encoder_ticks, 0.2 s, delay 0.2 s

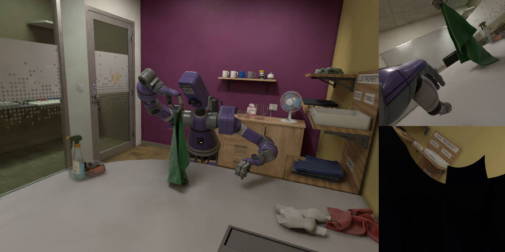R joints 146 16 -56 37 123 -107 -53, 558 -60 427, -4 25 -97, -17 95 25, 0, tips 18 46 122, 20 57 126, 3 52 124, -12 50 121. L joints 11 60 22 113 123 -40 -62, 477 292 77, 44 -45 -78, -57 54 -63, 41, tips 15 -19 125, 21 -75 126, 4 -75 125, -12 -75 122. Torso joints 278. Base. Camera 1693 223 617, -96 -18 -22, -19 98 4
3706,2234,1410,2473,3447,833,1443,0,18,46,122,20,57,126,3,52,124,-12,50,121,2169,2732,2298,3335,3450,1598,1339,41,15,-19,125,21,-75,126,4,-75,125,-12,-75,122,278,0,0,2048

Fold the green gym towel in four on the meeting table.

3706,2234,1410,2473,3447,833,1443,0,21,77,103,20,33,114,5,44,119,-12,50,122,2407,2708,2101,3196,3516,1474,1219,41,15,-19,124,21,-74,125,4,-75,125,-12,-75,122,278,0,0,2048
